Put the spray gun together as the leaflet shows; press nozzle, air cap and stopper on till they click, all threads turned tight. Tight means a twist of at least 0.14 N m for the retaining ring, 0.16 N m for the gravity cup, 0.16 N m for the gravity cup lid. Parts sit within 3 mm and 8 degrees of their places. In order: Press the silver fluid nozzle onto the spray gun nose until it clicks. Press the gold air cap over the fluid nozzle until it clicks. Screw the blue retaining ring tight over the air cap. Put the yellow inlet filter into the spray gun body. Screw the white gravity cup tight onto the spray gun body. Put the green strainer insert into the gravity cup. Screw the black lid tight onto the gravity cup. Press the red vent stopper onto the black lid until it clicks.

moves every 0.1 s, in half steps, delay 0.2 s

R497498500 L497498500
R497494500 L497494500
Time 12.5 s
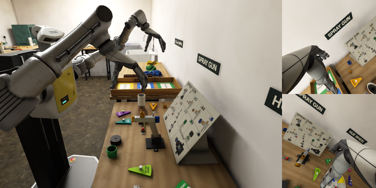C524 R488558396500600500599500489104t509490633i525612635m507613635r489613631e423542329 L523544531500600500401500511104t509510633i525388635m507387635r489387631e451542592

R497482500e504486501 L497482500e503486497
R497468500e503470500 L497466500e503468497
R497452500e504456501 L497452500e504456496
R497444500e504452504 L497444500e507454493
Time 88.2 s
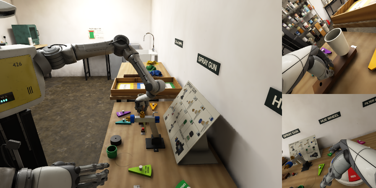C524 R459601338534553577594487468104t509490633i525612635m506613635r489613631e337590281 L501639490500600500595500468006t516463634i526439636m507442636r489456571e467532508

L497454494500496500500t501490497r500500497
L499444479500486500500t501490497i499507498m499505498r500500497
L502436456500472500500t500491497r500500497
L504426429501456501500t500491497r500500497e504472479
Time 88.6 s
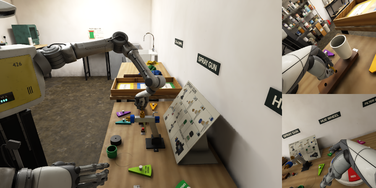C524 R459601338534553577594487468104t509490633i525612635m507613635r489613631e337590281 L501630488500600500596500472004t517460634i526438635m507442634r490456568e465527510

L504418410500444500500t500491497i498508497m500502499r500500497e507468473
L504414395500440500500t500491497i497509497m501500500r500499497e503466475
L501416393499436501500t500491498r500499497e502470479
L500420388499434501500t500491498e502470479
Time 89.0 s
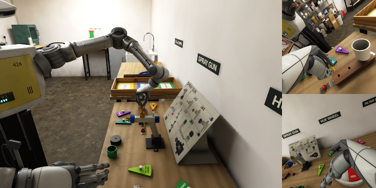C524 R459601338534553577594487468104t509490633i525612635m506613635r489613631e337590281 L503614470501600501600499508001t517459633i526438636m506446633r490456564e465520507

L498422387499434501500t500491498m500499501r500499498e499468482
L497424385497436500500t500491497e497466483
L494428385497436500500t500491497r499499499e494474491
L494434385499436499500t500491497r499499499e496484496
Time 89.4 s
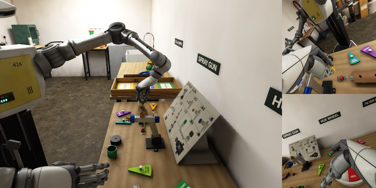C524 R459601338534553577594487468104t509490633i525612635m506613635r489613631e337590281 L503597444500600501582500557002t517459634i526437636m507445634r489455561e464512504

L493442390497438500500t500492497e499492496
L491462405497448500500t500492497
L491486428497460500500t500492497
L493508456499478499500t500491497i498510496
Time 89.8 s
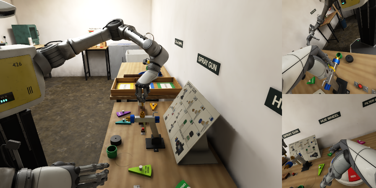C524 R459601338534553577594487468104t509490633i525612635m506613635r489613631e337590281 L502587425500600501557500582002t517459634i526438636m507445634r489454560e463509504

L497520483t499491497
L499518499t499491497m500499501
L499508501t499491497i498509497
Lt499491497
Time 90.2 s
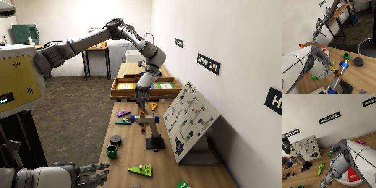C524 R459601338534553577594487468104t509490633i525612635m507613635r489613631e337590281 L502590420500600500548500588002t517459634i526438636m507445634r488454560e464509502

Lt499491497
Lt499491497i498511496
Lt499492497
Lt499492497
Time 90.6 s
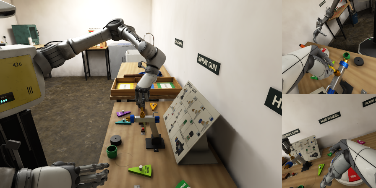C524 R459601338534553577594487468104t509490633i525612635m507613635r489613631e337590281 L502590420500600500548500587002t517459634i526438636m506445634r488454560e464509502

Lt499491497
Lt499491497
Lt499491497m500498501
L499500501499498501500t499491497
L500506503493500504500t499491497
L501512504487500504500t499491497
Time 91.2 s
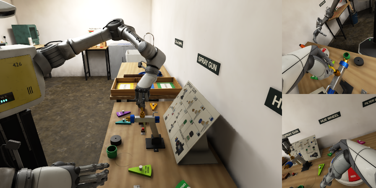C524 R459601338534553577594487468104t509490633i525612635m506613635r489613631e337590281 L502590420500600500548500588002t517459634i526438636m506445635r488454560e464509502

L501518507487500504500t498495498i498508497e507534513
L501520507490500504500t498495498e508536509
L500520503494500503500t498495498e508532503
L497518500t498494498e507528501
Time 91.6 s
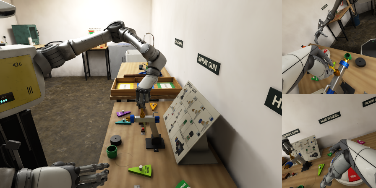C524 R459601338534553577594487468104t509490633i525612635m507613635r489613631e337590281 L502593420497600493548508587002t517460634i526438636m506445635r488454560e465515505

L497514500t498494499
L497510500t498494499r500500501
L497504500t498494498
Lt498493498
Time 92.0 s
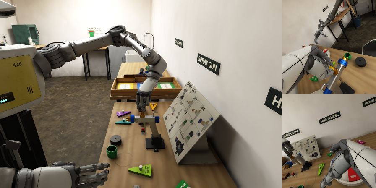C524 R459601338534553577594487468104t509490633i525612635m507613635r489613631e337590281 L503597420496600491548510587003t517460634i526439635m506445635r488454560e466518506

Lt498494498
Lt498494498
Lt498494498
Lt498494498
Lt498494498
Lt498494498
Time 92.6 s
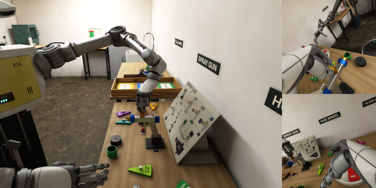C524 R459601338534553577594487468104t509490633i525612635m507613635r489613631e337590281 L502597420496600491548510587002t517460634i526439635m506445635r488454561e466518506

Lt498495498i499506498
Lt499498499i500502499m500499500
Lt500501500i500499500
L497498500
Lt500501500i499499500m500498500
Lt500501500
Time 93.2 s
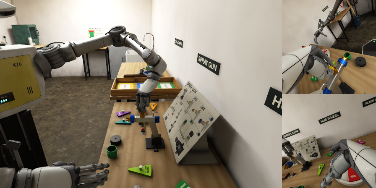C524 R459601338534553577594487468104t509490633i525612635m507613635r489613631e337590281 L502597420496600491548510587004t517461634i527437636m506444634r488454561e466518506

Lt499503500i500497499m500496500
Lt499507501i500494500m500489501r500501503
L497494500t498509501i499490500m500483501r501502506
L499482501t499507500i499494500m500488501r501503507
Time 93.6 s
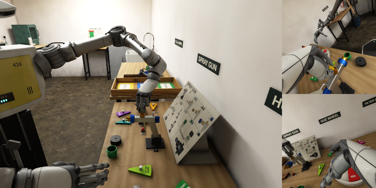C524 R459601338534553577594487468104t509490633i525612635m507613635r489613631e337590281 L502597420496600491548510587011t516464634i526434635m506440634r489454562e466518506

L500468506500498500500t500500499i500501500m500498500r500501506
L500460523501488501500t500501500i500501500m501500500r500501504
L500460542501474501500t499504500i500497500m501497500r500500503
L499478574503450503500t499509500i500492500m500492500
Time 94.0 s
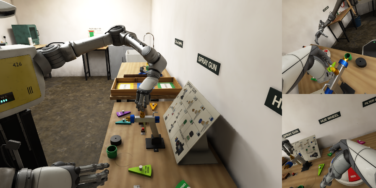C524 R459601338534553577594487468104t509490633i525612635m507613635r489613631e337590281 L503592422496600491545510589023t515469634i526430635m506430635r489456569e464516508

L500498600503430506500t498510500i500490500m500489500
L500514617504418507500t498511500i500489500m500489500
L500522623506414506500t498511500i500489500m500489500
L499526624507412504500t498510500i500489500m500490500
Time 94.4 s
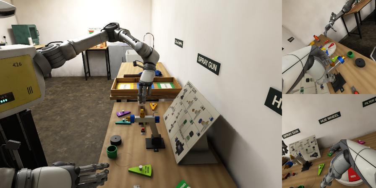C524 R459601338534553577594487468104t509490633i525612635m506613635r489613631e337590281 L503591441496600492501508600045t514480634i526419635m507418635r489456571e450513527

L497528623506414503500i500493500
L494528623506414503500
L494526623506414503500
L494526623507416501500
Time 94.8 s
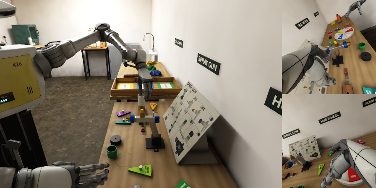C524 R459601338534553577594487468104t509490633i525612635m507613635r489613631e337590281 L503597467497600494442503582065t512489634i526409635m507409635r489456571e430515545

L493524624507418501500e430516537
L493524624507420499500
L493524619507424499500
L490528605507436499500
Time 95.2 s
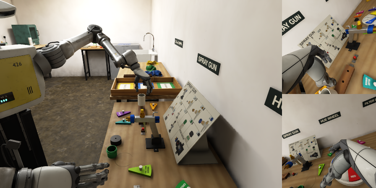C524 R459601338534553577594487468104t509490633i525612635m506613635r489613631e337590281 L502602492498600496407500536065t512489634i526409635m507409635r489456571e414519554

L492530581509452497500e489490503
L495530547506474497500e509488494
L497526517503490500500e520492492
L499516501e518496493
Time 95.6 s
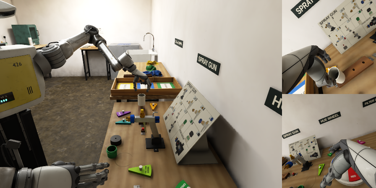C524 R459601338534554577594487468104t509490633i525612635m507613635r489613631e337590281 L501609509500600499400500501065t512489634i526409635m507409635r489456571e409518555

L497506500e511496494
hold
hold
hold
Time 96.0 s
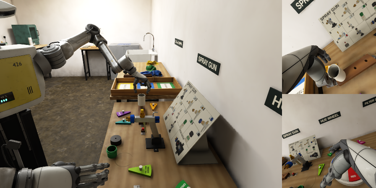C524 R459601338534553577594487468104t509490633i525612635m506613635r489613631e337590281 L501611510500600500400500500065t512489634i526409635m507409635r489456571e411517554

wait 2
L497506500501500499500
L497516500
L497522500
L499522499e524496490
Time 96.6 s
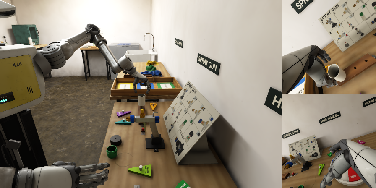C524 R459601338534553577594487468104t509490633i525612635m506613635r489613631e337590281 L501612510500600500400500500065t512489634i526409635m507409635r489456571e412517554

L497524500e524496490
L496526499t501497500i500502500m500502500e524498490
L497522500t501494500i500505500m500505500
L497520500t502490500i500508500m500508500
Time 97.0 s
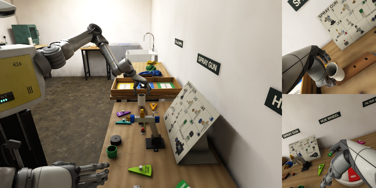C524 R459601338534554577594487468104t509490633i525612635m507613635r489613631e337590281 L501618510500600500400500500065t512489634i526409635m507409635r489456571e416517552

L497516497t501496500i500510500
L497512500t501497500i500505500m500505500
Lt500501500i500500499m500501500
L497500500t501491499i500502499m500503499r500500499
